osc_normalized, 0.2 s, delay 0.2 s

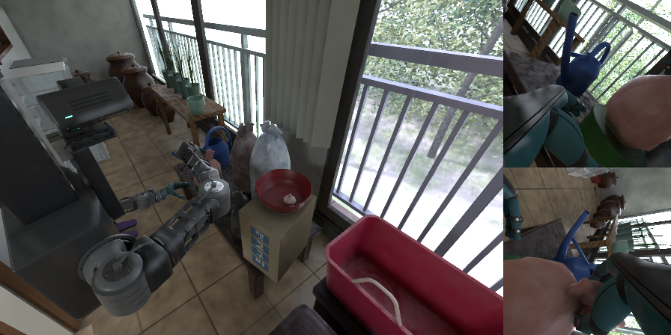R 591 260 307, 67 -10 -73, 14 99 -1, 31, tips 15 23 124, 20 71 125, 4 68 125, -12 66 122. L 464 317 129, 69 -67 -27, -69 -72 2, 96, tips 15 12 123, 21 -106 124, 4 -106 125, -13 -107 122. Base. Camera 72 -625 1002, 55 57 -61, 69 -72 -4

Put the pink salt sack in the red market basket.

[-0.001, 0.000, 0.137, 0.000, 0.000, 0.000, 0.81, 0.000, 0.000, 0.000, 0.000, 0.000, 0.000, 0.000, 0.000, 0.000, 0.000, 0.000, 0.000, 0.000, 0.000, 0.000, 0.000, 0.000, 0.000, -1.00, 0.000, 0.000, 0.000, 0.000, 0.000, 0.000, 0.000, 0.000, 0.000, 0.000, 0.000, 0.000, 0.000, 0.000, 0.000]
